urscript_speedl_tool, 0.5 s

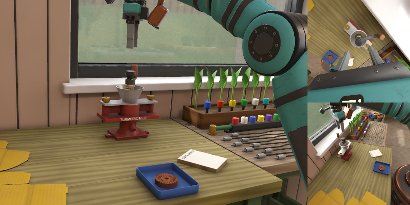R -64 69 1078, 0 100 0, 12 0 99, 57. Camera 372, 2 23 97, 100 -7 0

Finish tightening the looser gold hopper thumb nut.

speedl(in_tool([-0.085, 0.053, 0.162, 0.01, 0.00, -0.36]), a=5)
rq_move(175)
